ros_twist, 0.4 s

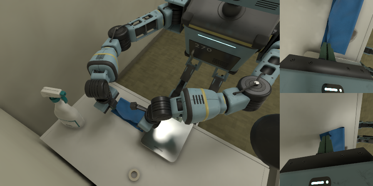R 612 -283 835, -24 1 -97, -97 -1 24, 1. L 615 -116 835, 6 -35 -94, -100 -2 -6, 3. Camera 879 51 1528, -48 -32 -82, -55 84 -1

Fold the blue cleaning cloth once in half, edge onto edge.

right_twist: {linear: {x: 0.040, y: 0.003, z: -0.033}, angular: {x: 0.00, y: 0.01, z: 0.00}}
right_gripper: {position: 0.003}
left_twist: {linear: {x: 0.035, y: 0.005, z: -0.032}, angular: {x: 0.01, y: 0.01, z: 0.00}}
left_gripper: {position: 0.005}
